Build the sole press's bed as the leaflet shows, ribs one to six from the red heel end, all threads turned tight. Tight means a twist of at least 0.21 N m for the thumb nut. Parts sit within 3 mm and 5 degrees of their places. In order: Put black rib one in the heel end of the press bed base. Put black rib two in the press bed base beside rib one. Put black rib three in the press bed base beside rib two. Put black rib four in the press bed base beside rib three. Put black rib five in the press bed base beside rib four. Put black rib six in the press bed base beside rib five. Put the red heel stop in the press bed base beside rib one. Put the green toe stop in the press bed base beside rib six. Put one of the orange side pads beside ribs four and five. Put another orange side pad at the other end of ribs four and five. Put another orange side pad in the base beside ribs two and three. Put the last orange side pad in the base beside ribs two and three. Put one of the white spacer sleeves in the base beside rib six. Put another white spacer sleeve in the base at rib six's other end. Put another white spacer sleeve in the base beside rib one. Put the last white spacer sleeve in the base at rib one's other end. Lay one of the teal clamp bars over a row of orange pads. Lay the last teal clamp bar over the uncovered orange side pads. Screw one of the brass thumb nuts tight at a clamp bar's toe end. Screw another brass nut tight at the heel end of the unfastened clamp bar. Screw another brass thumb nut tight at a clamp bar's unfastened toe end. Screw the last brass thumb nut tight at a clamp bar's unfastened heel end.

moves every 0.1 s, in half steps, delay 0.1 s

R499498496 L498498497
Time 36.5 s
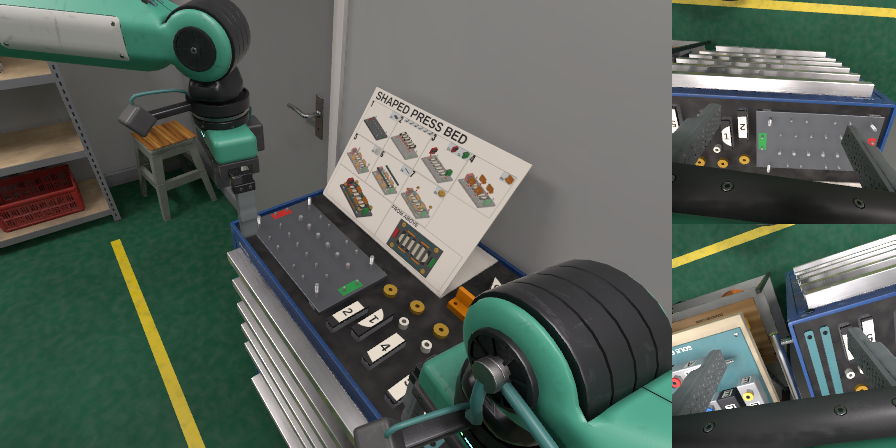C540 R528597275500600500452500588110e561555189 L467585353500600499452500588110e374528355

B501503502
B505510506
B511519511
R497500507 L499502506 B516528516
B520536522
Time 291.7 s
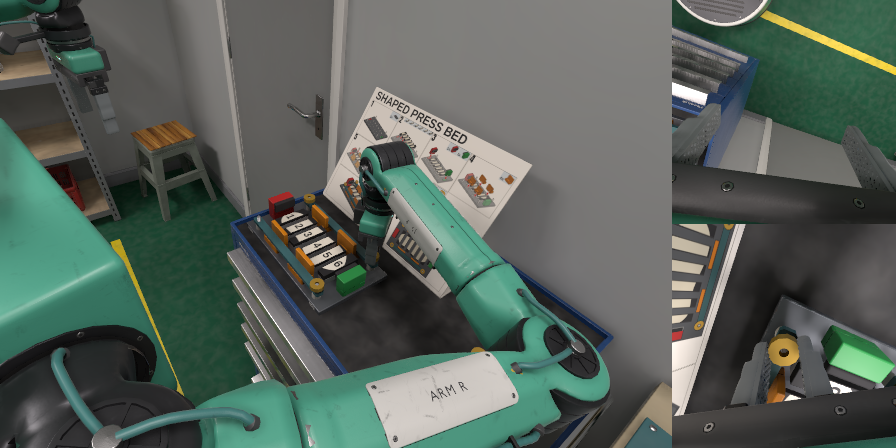C540 R523638385500600500448500415026e558597300 L391584414500600499428501569110e301548411

R501500498500524500500
hold
hold
R501500498500450500510
R501500498502400501509
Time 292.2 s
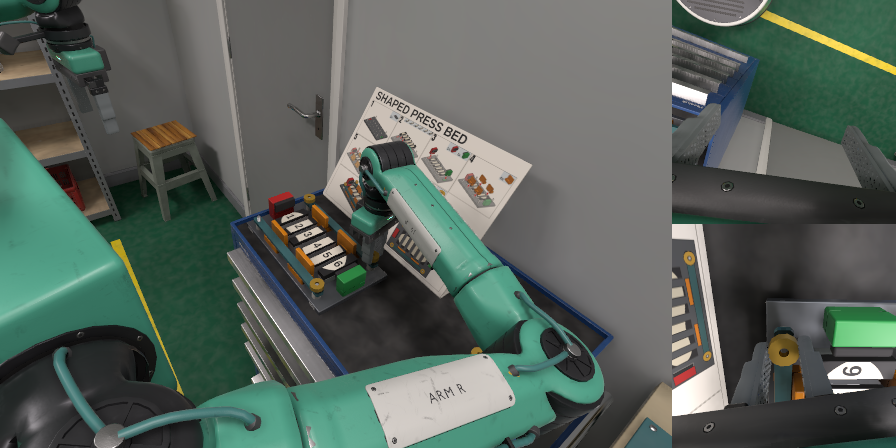C540 R523638386500600500436500423029e558597300 L391584414500600499428500569110e301548411

R499498497502384501500
R499498494502384501500
R501496496502384501500
R501498496500382500500
R499498497500382500500
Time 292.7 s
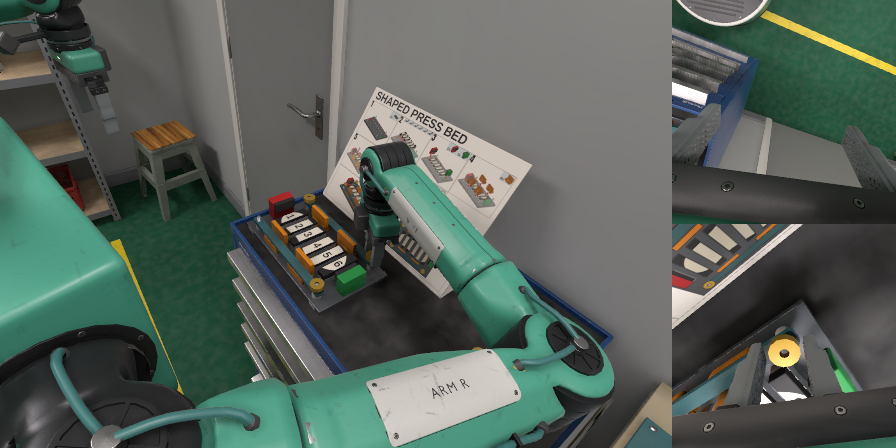C540 R523638386499600500529500404035e559594300 L391584414500600499428500569110e300548411

R499498497502384501500
R501498498502384501500
R499498497502384501500
R499498497502384501500
R501498496500384500500
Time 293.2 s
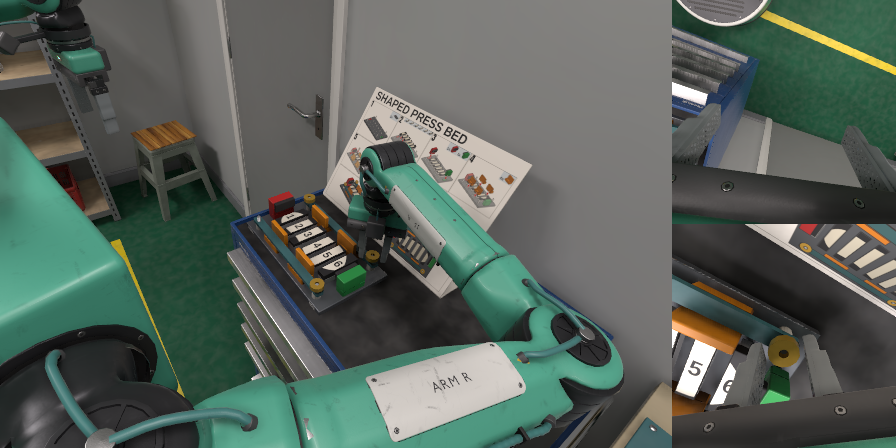C540 R523638386499600500599501485035e559591300 L391584414500600499428501569110e301548411

R499498497500384500500
R499498497502382501500
R499498497501382503500
R499500497499384502500
R501500498500384500500
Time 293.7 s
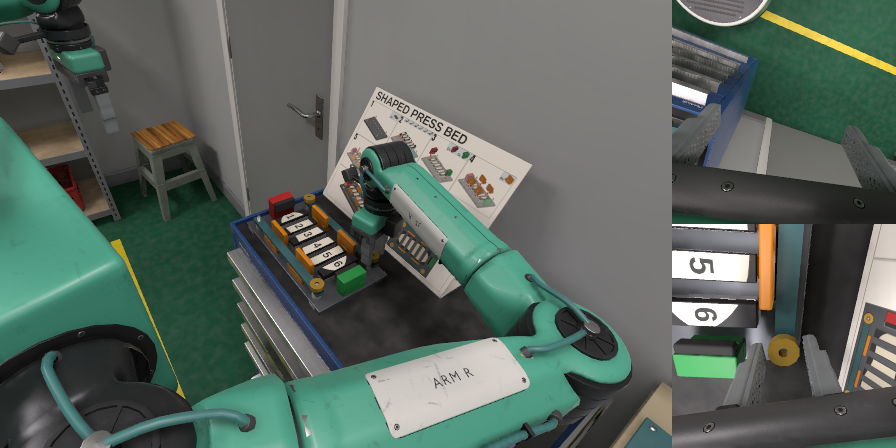C540 R523638385499600500557500582035e560588300 L391584414500600499428501569110e300548411

R501498498502384501500
R501496496502384501500e501484503
R501498496500382500500
R499498497500384500500
R499498497502384501500
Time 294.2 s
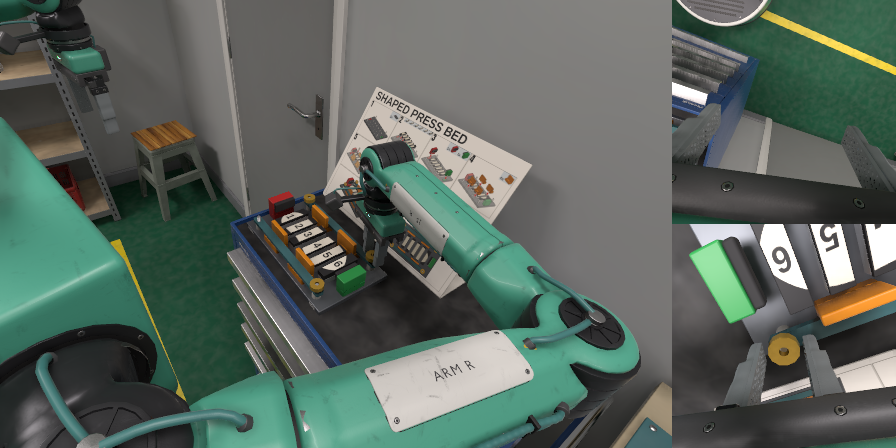C540 R523638385500600500451500587035e560585300 L391584414500600499428500569110e300548411

R499498497502384501500
R499498497500400500486
R499498497500482500500
R499500497500570500500
R499500497500610500500
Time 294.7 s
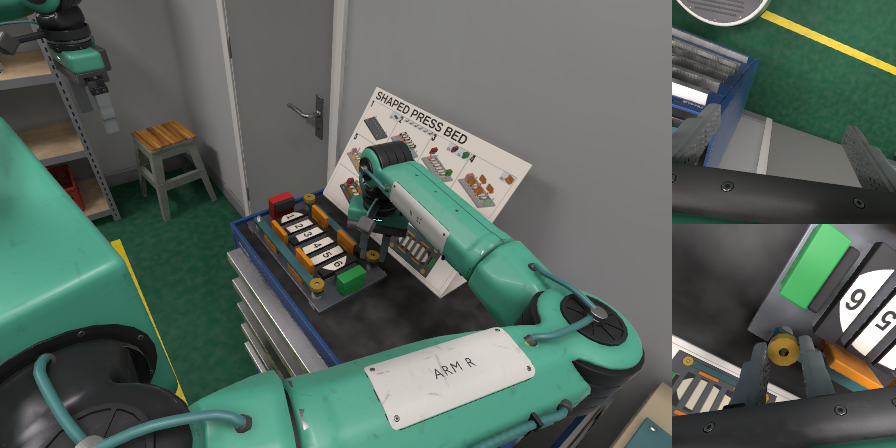C540 R523638385500600500403500526027e560584300 L391584414500600499428501569110e301548411

R499500497500618500500
R499500497500616500500
R499500497498618499500
R499500497498616499500
R499500497500616500500
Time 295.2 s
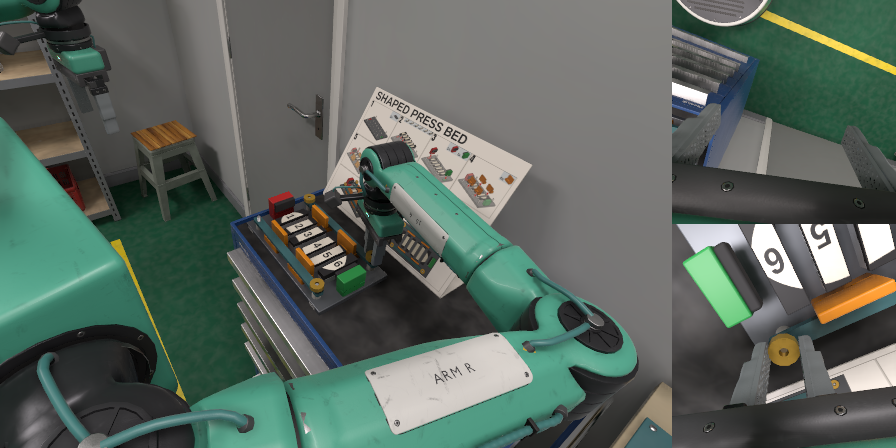C540 R523638385500600500479500598027e560586300 L391584414500600499428500569110e300548411

R499500497500616500500
R499500497500616500500e499504502
R499500497501616498500
R501500498499618497500
R501500498500616500500
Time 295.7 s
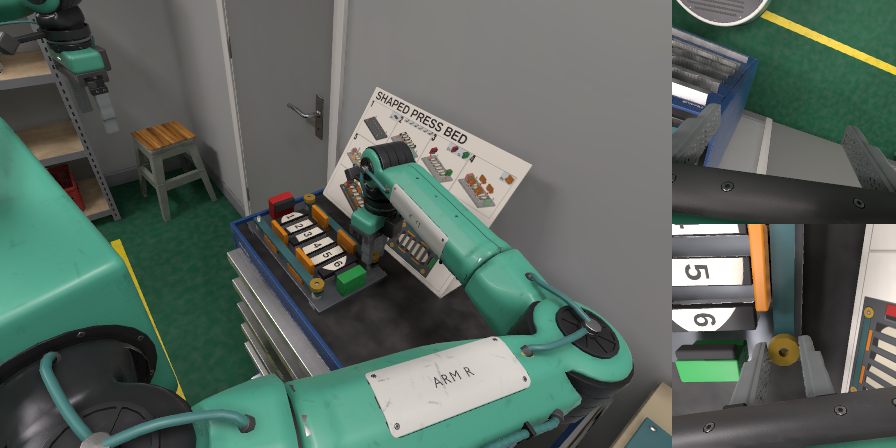C540 R523638385500600500585500553027e559589300 L391584414500600499428501569110e300548411

R501500498501616498500
R501500498501618498500
R501500498500618500500
R501500498501618498500
R501500498499616497500
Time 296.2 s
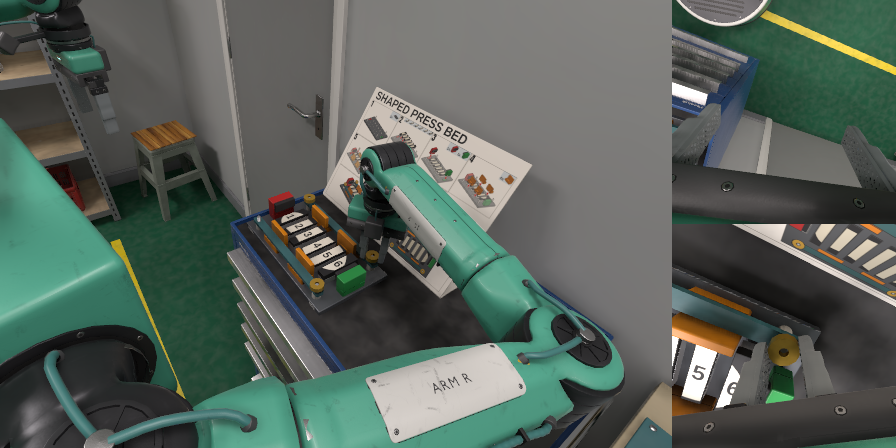C540 R523638385499600500590501456027e559591300 L391584414500600499428501569110e301548411

R501500498498616499500
R501500498500616500500
R501500498501616498500
R501500498499618497500
R501500498498618499500
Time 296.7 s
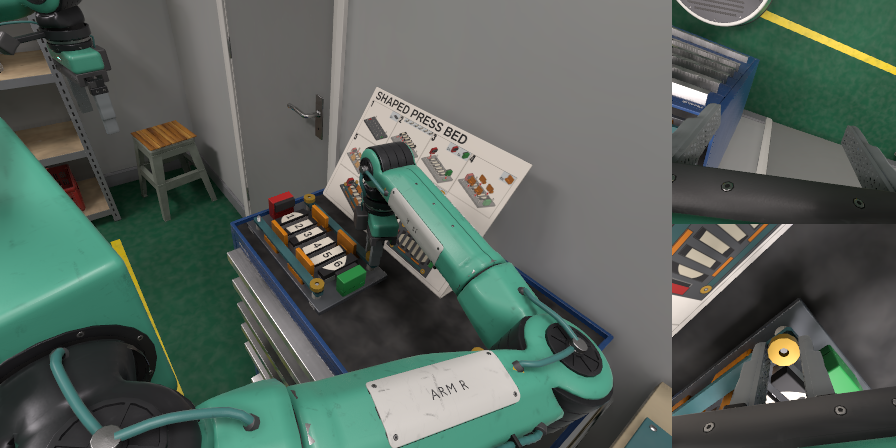C540 R523638385500600500489500401027e558596300 L391584414500600499428501569110e301548411

R501500498500608500500e497510501
R501500498500566500500
R502500497500522500500
hold
hold
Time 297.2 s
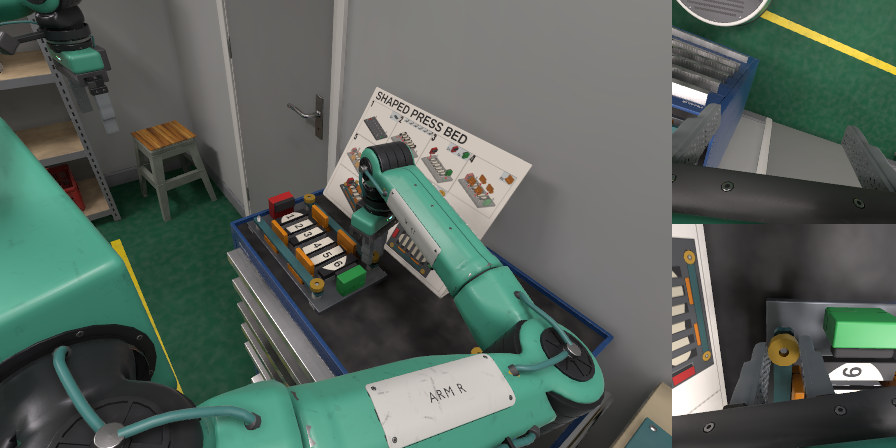C540 R523638386500600500432500427027e558597300 L391584414500600499428501569110e301548411

R501500498500450500510
R501500498502402501508
R501500498502384501500
R501498496500382500500
R498496496500384500500
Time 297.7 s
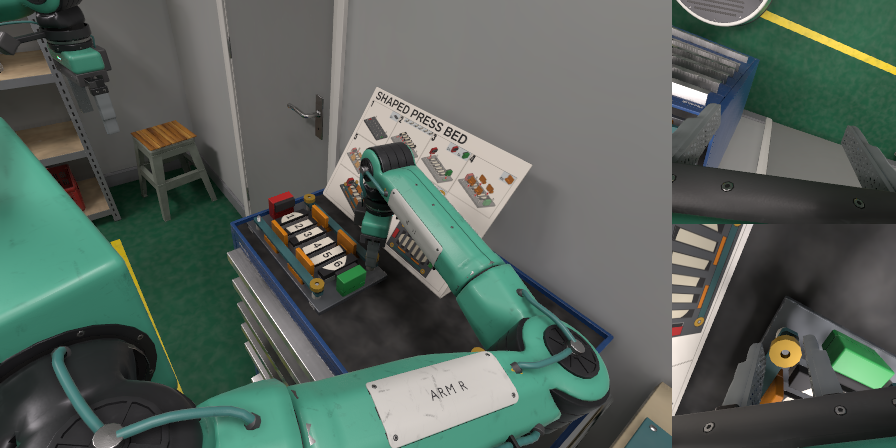C540 R523639386500600500485500401035e558595300 L391584414500600499428500569110e301548411

R499498497502384501500
R499498497502384501500
R501498496502384501500
R499498497502382501500
R499498497500382500500
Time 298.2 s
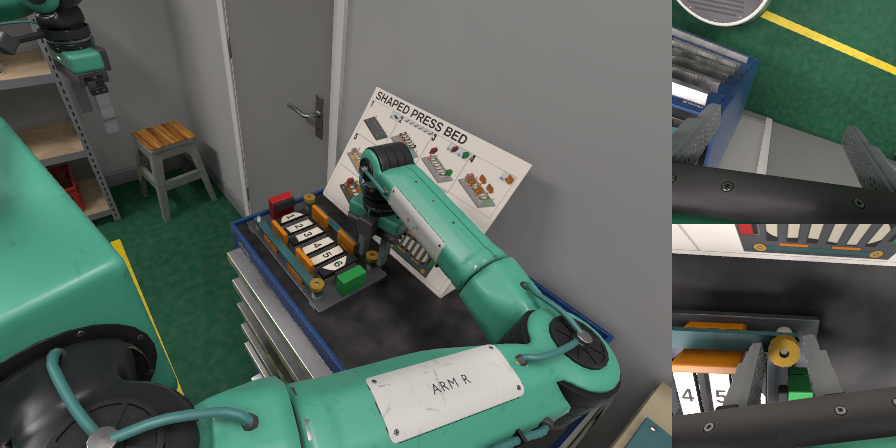C540 R523638385500600500582501443035e559592300 L391584414500600499428501569110e301548411

R499498497500384500500
R499498497499384502500
R501498498502384501500
R501498498502384501500
R501498496500384500500
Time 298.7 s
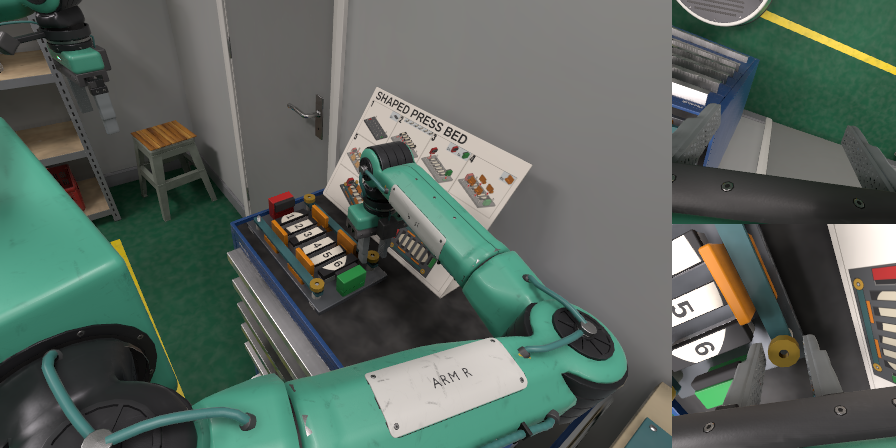C540 R523638386500600500581500559035e559588300 L391584414500600499428501569110e300548411

R499498497500384500500
R499498497499384502500
R499498497499384502500
R499498497502384501500
R501498496502384501500
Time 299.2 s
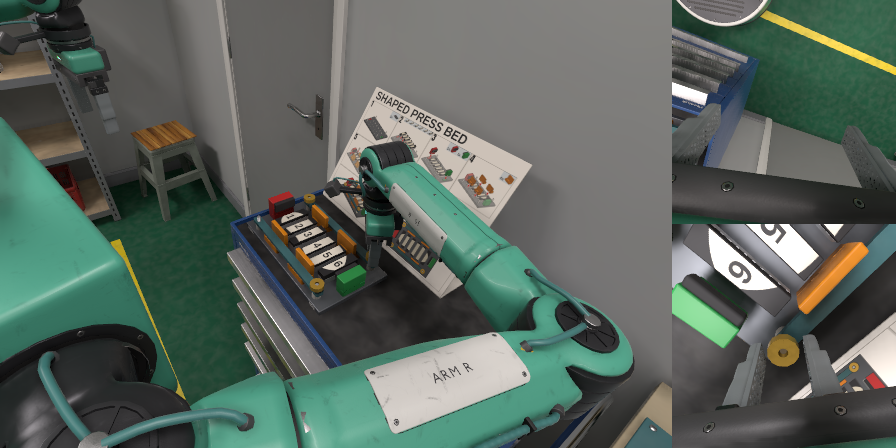C540 R523638386500600500482500598035e560586300 L391584414500600499428501569110e300548411

R501498496500384500500
R499500497500384500500
R498500499499384502500
R501498498499400502486
R502498497500482500500
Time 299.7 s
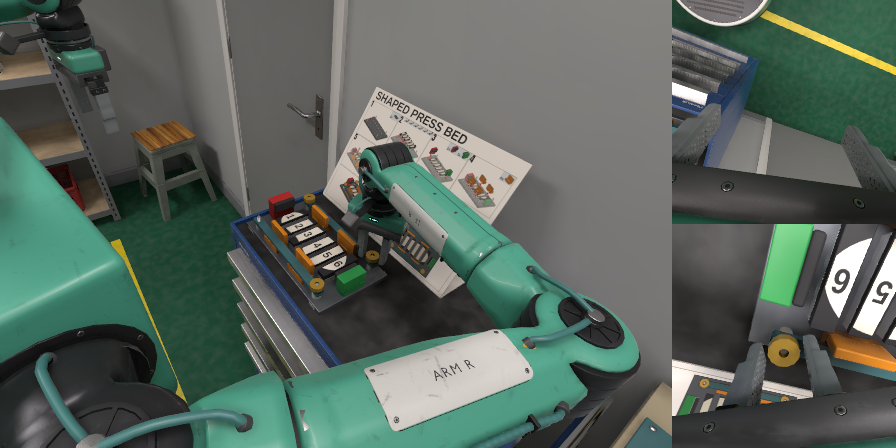C540 R523638386500600500407500537035e560585300 L391584414500600499428500569110e300548411

R501498496501570498500e500500500
R501498496501610498500
R499498497500616500500
R499498497500618500500
R499498497500618500500
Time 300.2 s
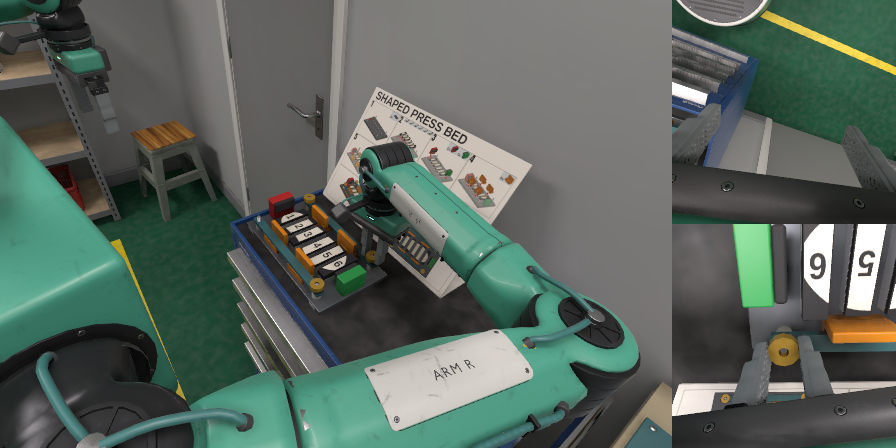C540 R523638386500600500438500578026e560585300 L391584414500600499428501569110e300548411

R499498497500616500500
R499498497498616499500
R499498497498618499500
R499498497501616498500e499502502
R498498499501616498500
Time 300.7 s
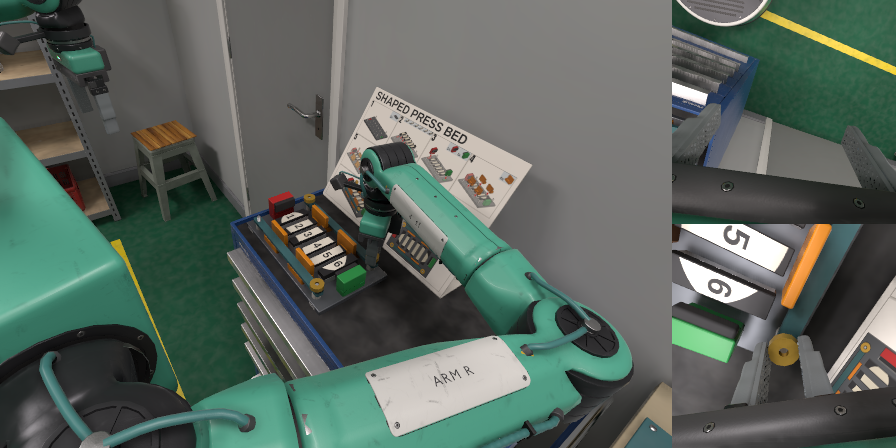C540 R523638385499600500544501590026e559588300 L391584414500600499428500569110e301548411

R498498499500616500500
R500498500500618500500
R500498500501618498500
R500498500501616498500
R500498500501616498500
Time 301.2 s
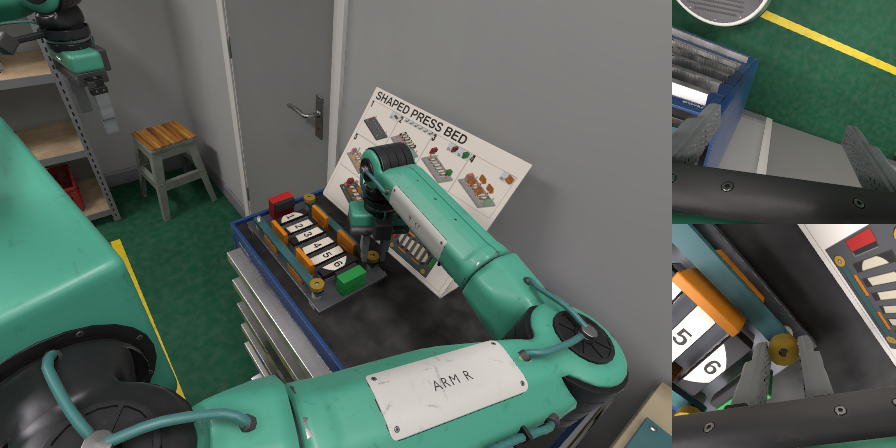C540 R523639385499600500600501499026e559590300 L391584414500600499428500569110e301548411

R501498498499616497500
R501500498499616497500
R501500498501618498500
R501500498500618500500
R501500498500616500500e498506503
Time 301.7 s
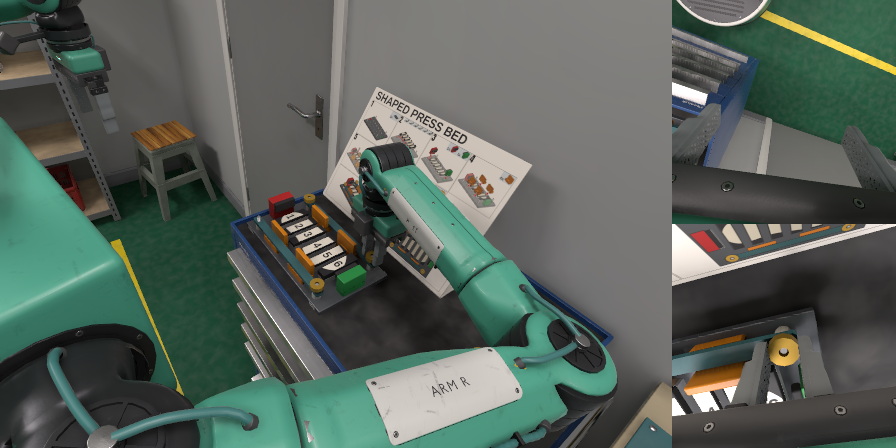C540 R523639385499600500533500405026e558595300 L391584414500600499428501569110e300548411

R501500498499616497500
R502500497499616497500
R502500497500608500500
R502500497500568500500
hold
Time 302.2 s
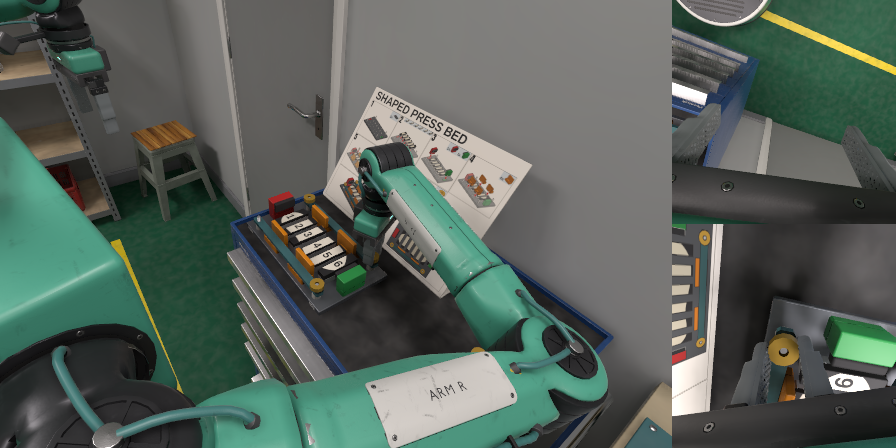C540 R523639386500600500440500420026e558596300 L391584414500600499428501569110e301548411

R502500497500504500500
hold
hold
R502500497500452500510
R502500497500404500509
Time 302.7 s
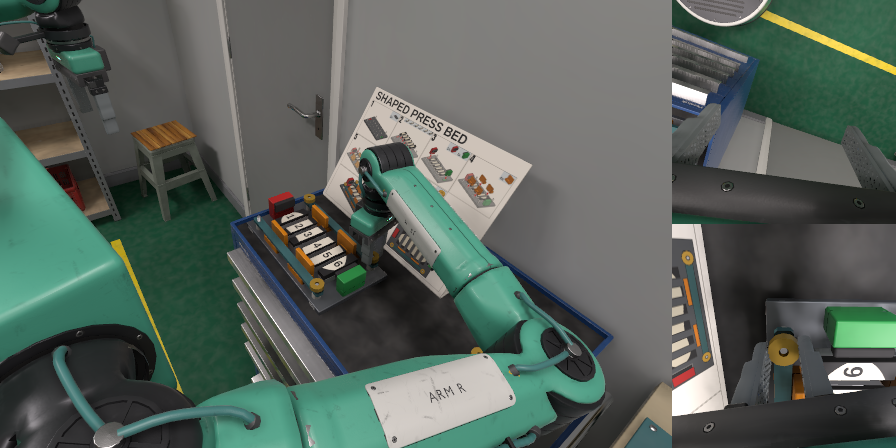C540 R523639386500600500432500427026e558597300 L391584414500600499428501569110e301548411

R501498496500390500500
R499496497502390501500
R499498497502390501500
R499498497500390500500
R499498497500390500500
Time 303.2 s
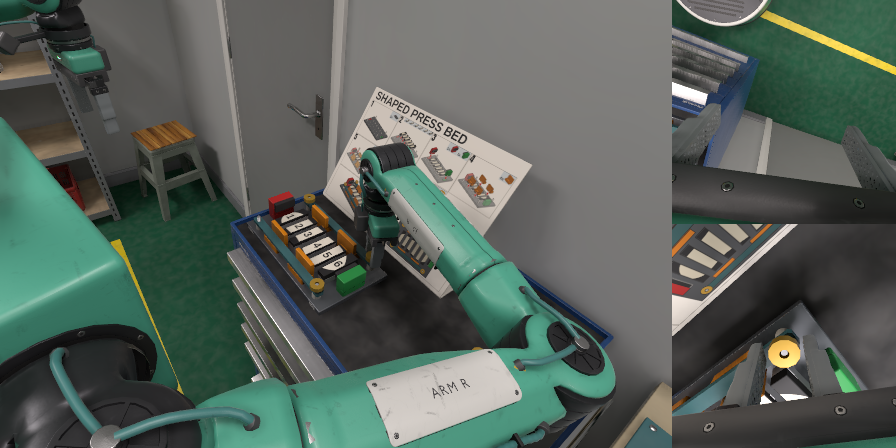C540 R523639385500600500534500406035e559593300 L391584414500600499428501569110e301548411

R499498497501390503500
R499498497501390503500
R499498497502390501500
R499498497502390501500
R499498497500390500500
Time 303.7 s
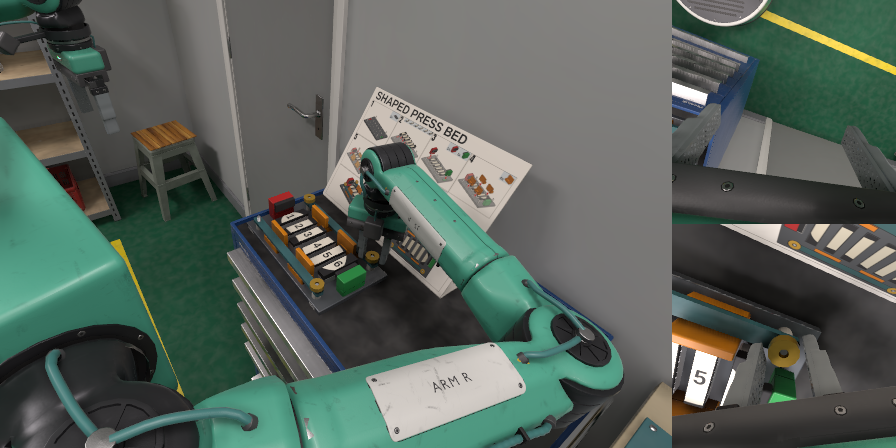C540 R523639386499600500596501473035e559591300 L391584414500600499428501569110e301548411

R499498497500390500500
R499498497502390501500
R502498497502390501500
R501498496500390500500
R499498497500390500500
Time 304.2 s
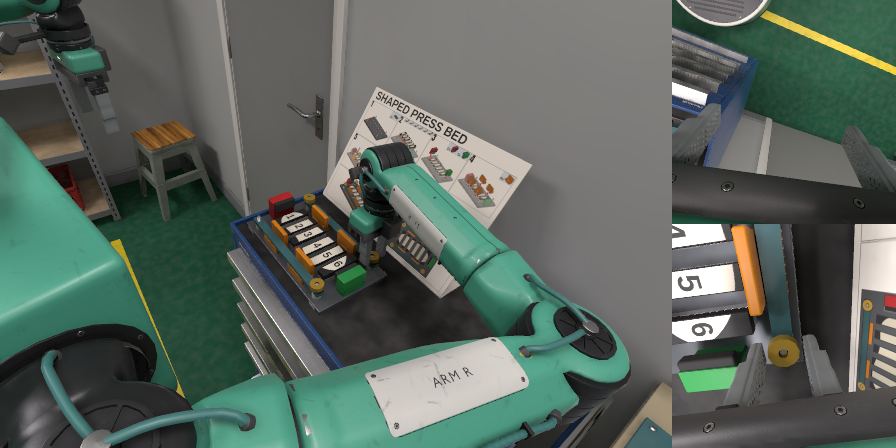C540 R523639385500600500571500571035e559588300 L391584414500600499428501569110e301548411

R499498497501392503500
R499498497501392503500
R501498498500390500500
R501498498500388500500
R499500497502390501500
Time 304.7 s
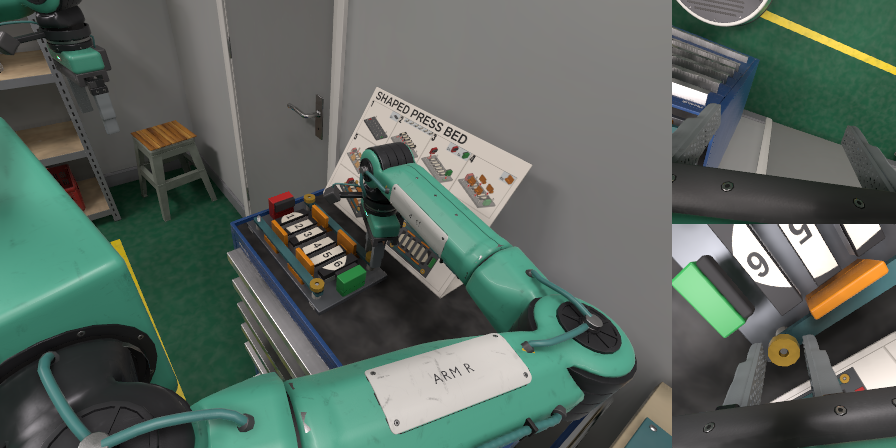C540 R523639386500600500463500593035e560586300 L391584414500600499428500569110e301548411

R499500497502390501500
R501498496500390500500
R499498497500390500500
R499498497500398500500
R499498497500438500500
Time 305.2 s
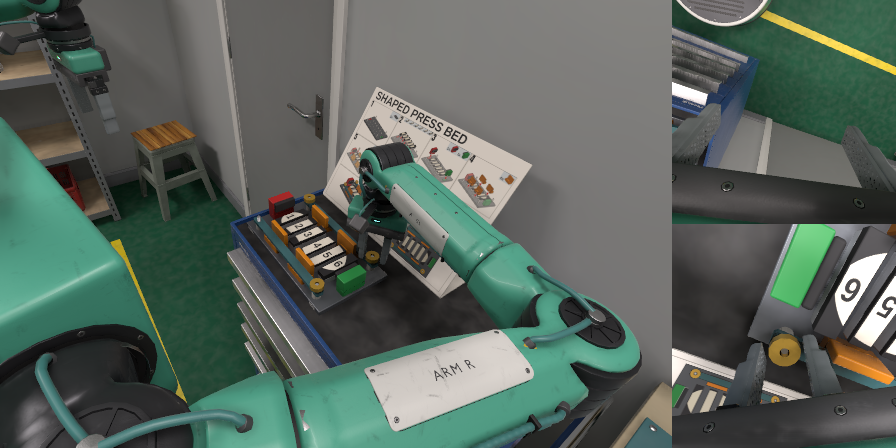C540 R523639386500600500401500515035e560584300 L391584414500600499428500569110e301548411

R499498497500478500500
hold
hold
R499498497500502500483
R499498497500508500500e501496498
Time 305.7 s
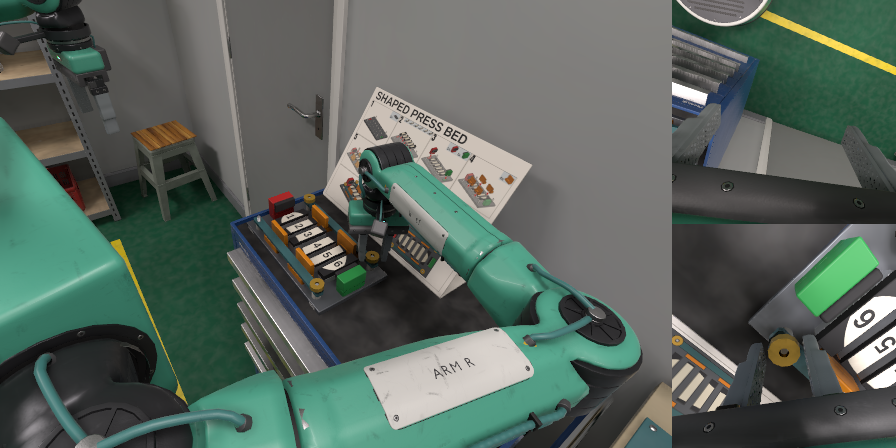C540 R523639386500600500400500496035e560584300 L391584414500600499428501569110e301548411

R502498497500548500500e501496498
R502498497500590500500
R502498497500608500500
R499498497500610500491
R499498497501610498500
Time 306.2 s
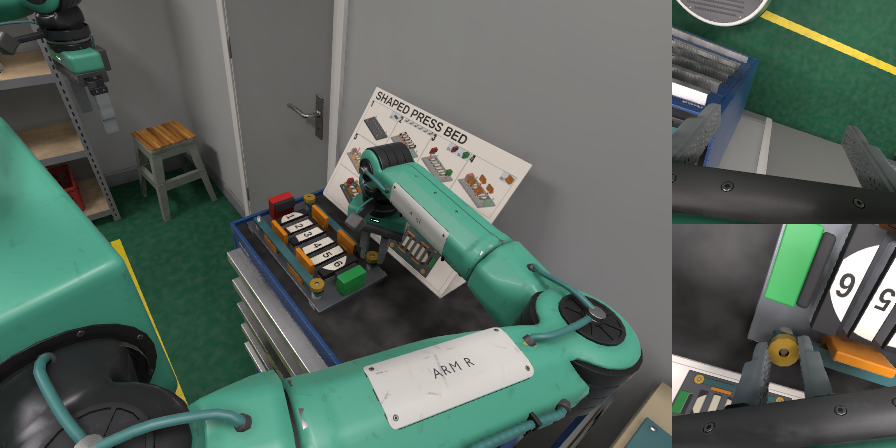C540 R523639386500600500414500551025e560584300 L391584414500600499428501569110e300548411

R499498497501612498500
R499498497498612499500
R499498497498610499500
R499498497500610500500
R499498497500610500500
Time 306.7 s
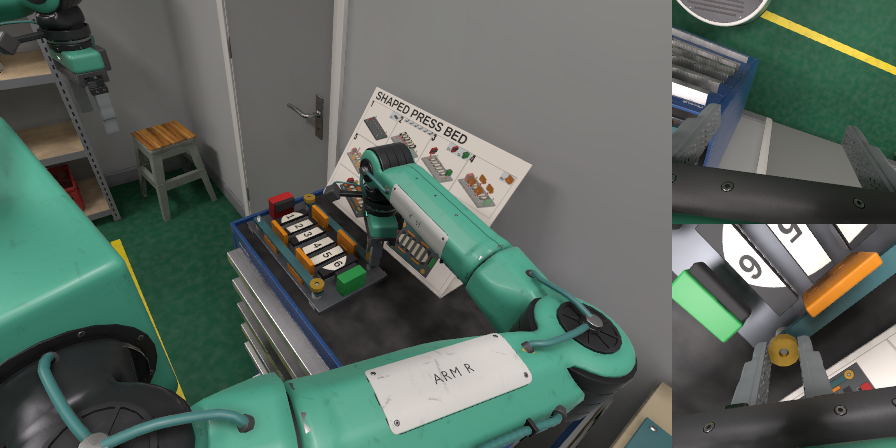C540 R523639385499600500503500600025e560587300 L391584414500600499428500569110e300549411

R499498497498612499500
R501498498498612499500
R501498498499612497500
R501498498501610498500e499502502
R501498498501610498500
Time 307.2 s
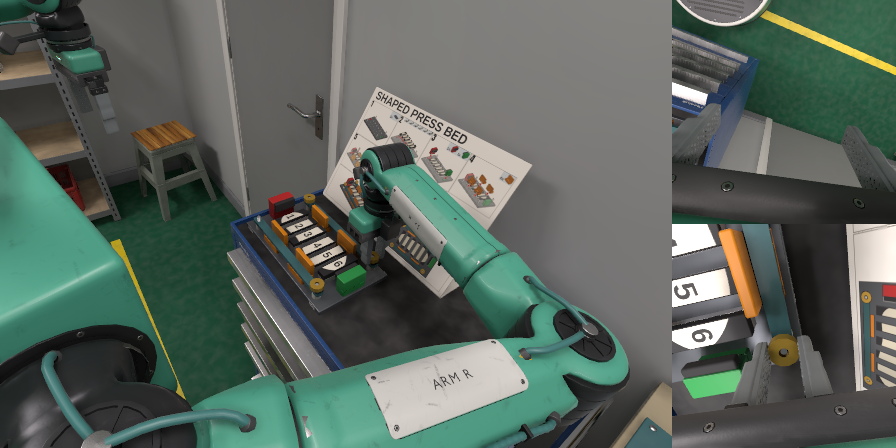C540 R523639385500600500589501546025e559589300 L391584414500600499428501569110e300548411

R501498498501612498500
R501498498501612498500
R501498498499612497500
R501498498499612497500
R501500498499610497500
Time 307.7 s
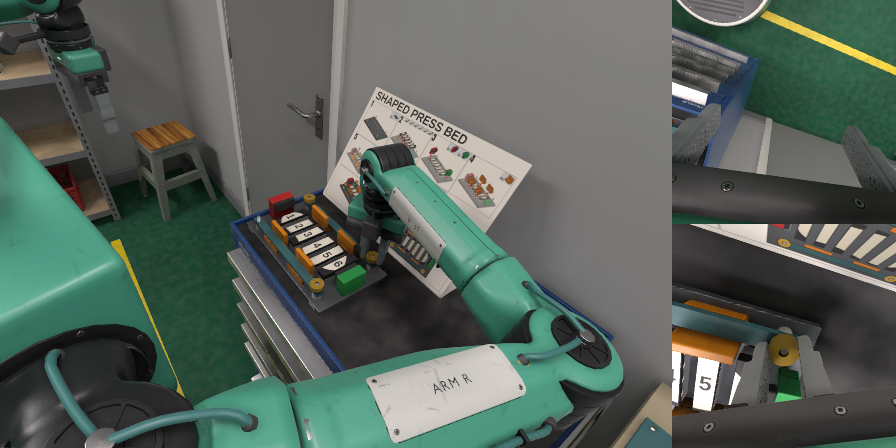C540 R523639385499600500583501445025e559592300 L391584414500600499428501569110e300548411

R501500498498610499500
R501500498498608499500
R501500498499598497500
R502500497499584497500
R502500497500570500500
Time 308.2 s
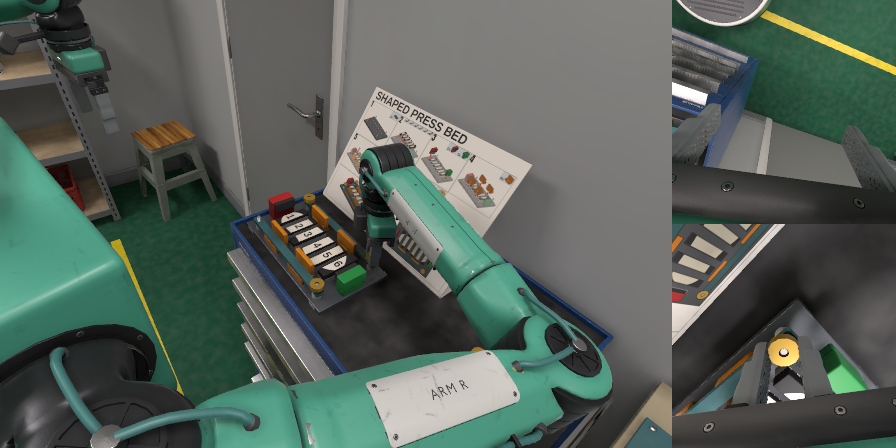C540 R523639385500600500490500401025e558596300 L391584414500600499428501569110e301548411

R502500497500560500500
R501500498500550500500
R499500497500536500500
R499498497500520500500
hold
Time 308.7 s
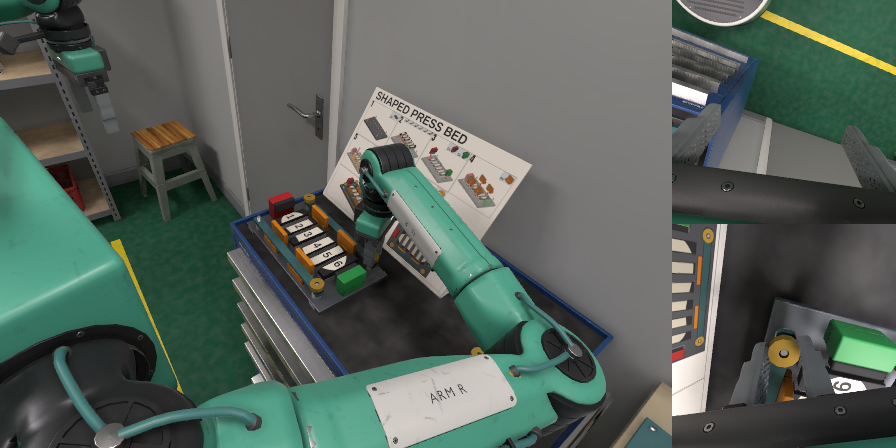C540 R523639385499600500449500414027e558597300 L391584414500600499428500569110e301548411

hold
R501498498500502500510
R501498498500502500507
hold
R499500497
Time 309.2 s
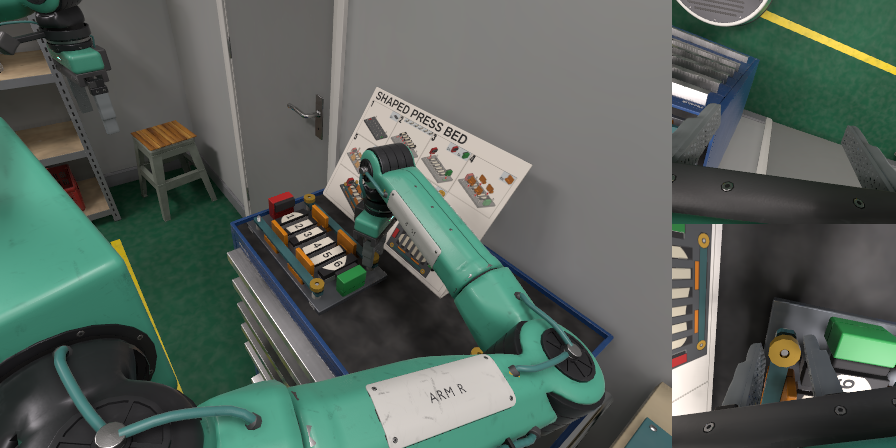C540 R523639386500600500447500415034e558597300 L391584414500600499428501569110e300548411

hold
hold
hold
R501482496500498500500
R507468490500492500500
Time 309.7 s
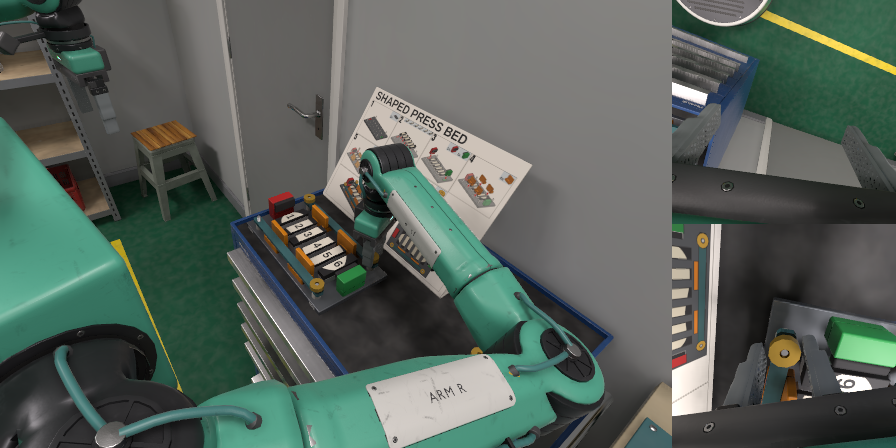C540 R523638385500600500447500415034e558597300 L391584414500600499428500569110e300548411

R529464467500464500500
R553468439502434501500
R565478423502418501500
R567490420500412500500
R567496420500410500500
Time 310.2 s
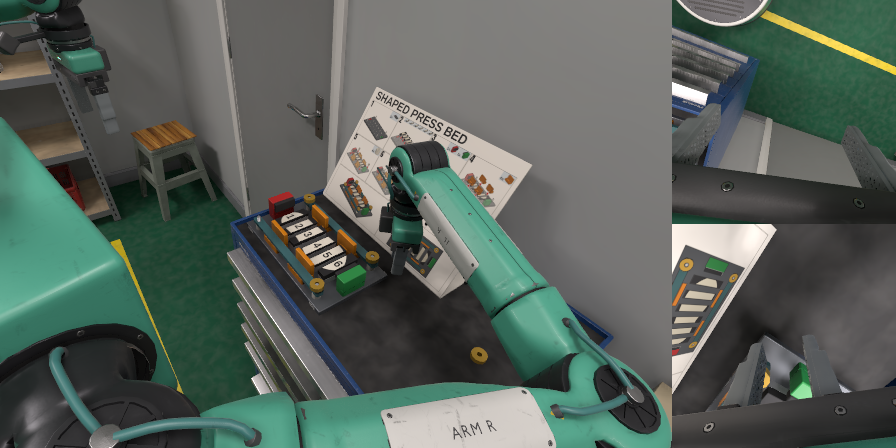C540 R537631370500600500505500400034e564591282 L392584414500600499428500569110e300548411

R566498422499410502500
R567498420499410502500e508484412
R569500418500410500500e504482411
R569506418502410501500e498486412
R565514423501412503500
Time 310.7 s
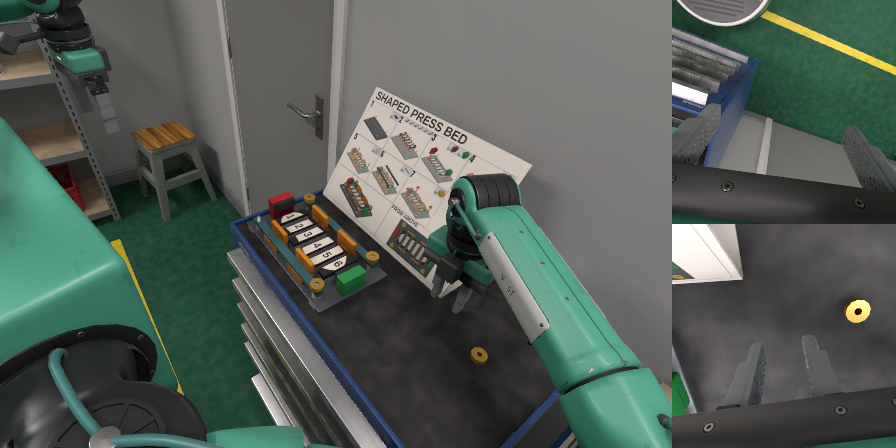C540 R554631351500600500573500432034e566588261 L391584414500600499428501569110e300549411

R560530432500420500500
R548544446500436500506
R528542466500460500500
R509532487500484500500
R501516496
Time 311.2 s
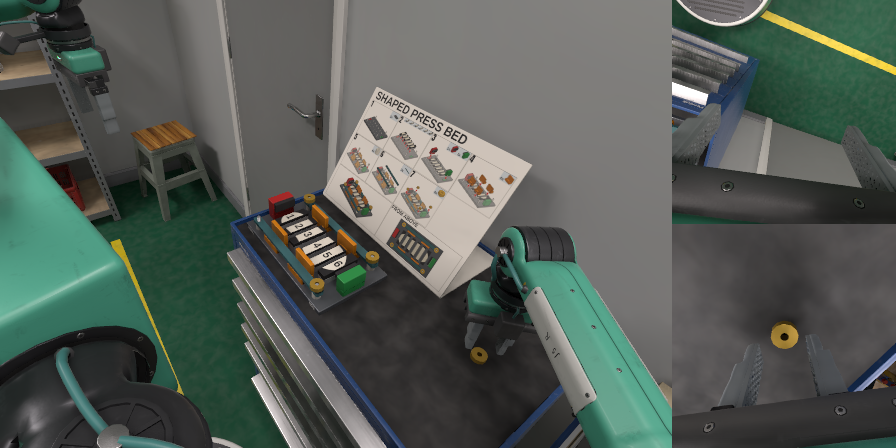C540 R567642336499600500599501483040e563589244 L392584414500600499428500569110e301548411

hold
R498498499
R498498499
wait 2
R497498501
hold
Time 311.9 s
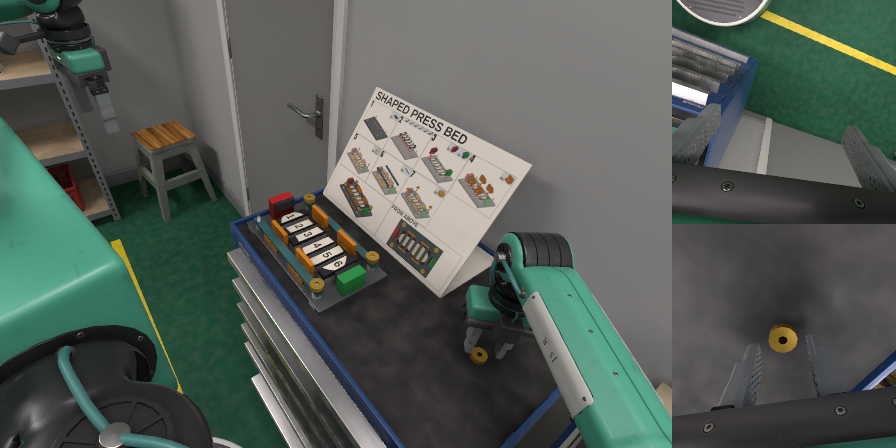C540 R567642337499600500599501483040e563589244 L392584414500600499428500569110e301548411

hold
hold
R498514499
R498530499
R498530499
R501522498
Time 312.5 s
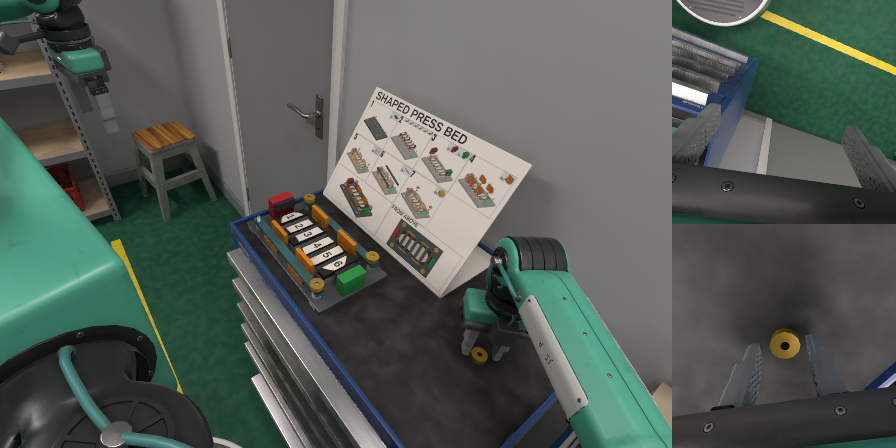C540 R566647337499600500599501483040e563591244 L392584414500600499428500569110e301548411

R499510497
hold
hold
R498498499500500500477
hold
